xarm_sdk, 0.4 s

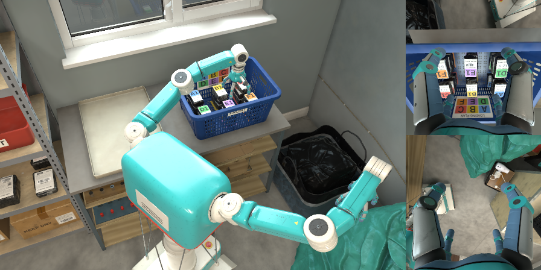R 393 -588 301, -1 1 -100, -73 -69 0, 122, tips 0 -67 123, 67 0 123, 0 68 123, -67 0 123. L 597 154 299, -1 0 -100, -95 -31 1, 122, tips 0 68 123, 68 0 123, 0 -68 123, -68 0 123. Base. Camera -495 -625 1447, 49 45 -75, 68 -74 0
right.set_servo_cartesian([392.9, -587.9, 301.4, -179.9, 0.5, -46.6])
right.set_gripper_position(821)
right.move_thumb(0.0, -67.2, 123.1)
right.move_index(67.5, 0.0, 123.0)
right.move_middle(0.0, 68.0, 122.9)
right.move_ring(-67.2, 0.0, 122.8)
left.set_servo_cartesian([597.2, 154.0, 299.5, 179.6, 0.2, -72.0])
left.set_gripper_position(825)
left.move_thumb(0.0, 68.0, 123.3)
left.move_index(67.5, 0.0, 122.9)
left.move_middle(0.0, -67.8, 122.7)
left.move_ring(-67.6, 0.0, 122.7)
base.move(0.0, 0.0, 0.0)

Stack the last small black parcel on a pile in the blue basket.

finish()
